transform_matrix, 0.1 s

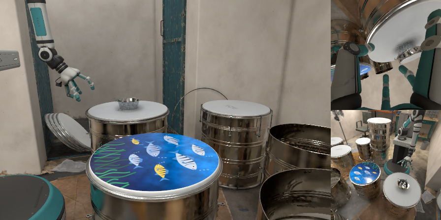R 446 201 696, 64 -7 -76, 77 3 64, 81, tips 0 -55 147, 112 -37 129, 26 35 147, -27 38 147, -112 -37 130. Camera 470 -1038 899, 31 92 -25, 95 -32 0
matrix: 0.019 0.767 0.642 0.446 0.997 0.030 -0.066 0.201 -0.069 0.642 -0.764 0.696; gripper: 0.081; thumb: 0.000 -0.055 0.147; index: 0.112 -0.037 0.129; middle: 0.026 0.035 0.147; ring: -0.027 0.038 0.147; little: -0.112 -0.037 0.130

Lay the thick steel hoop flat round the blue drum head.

matrix: -0.104 0.771 0.628 0.432 0.991 0.131 0.003 0.198 -0.080 0.623 -0.778 0.671; gripper: 0.061; thumb: 0.000 -0.045 0.146; index: 0.113 -0.037 0.129; middle: 0.019 0.026 0.146; ring: -0.020 0.028 0.146; little: -0.113 -0.037 0.129
